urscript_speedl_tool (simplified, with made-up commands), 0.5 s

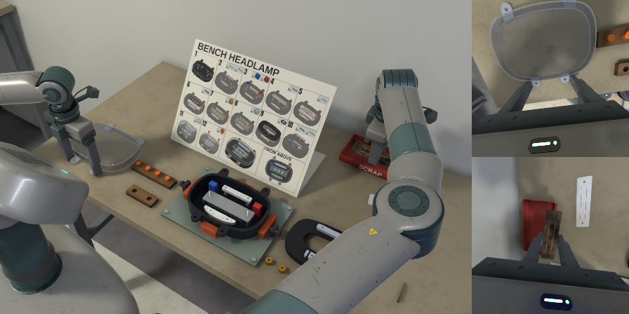R 386 753 790, 15 97 21, -56 26 -78, 37. L -408 826 813, 1 100 0, 84 -1 -54, 98. Camera 840, 1 70 72, 100 -2 0

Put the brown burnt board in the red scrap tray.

right: speedl(in_tool([0.001, -0.062, 0.074, 0.05, -0.01, 0.02]), a=5)
right: rq_move(253)
left: speedl(in_tool([0.000, 0.000, 0.000, 0.00, 0.00, 0.00]), a=5)
left: rq_move(81)
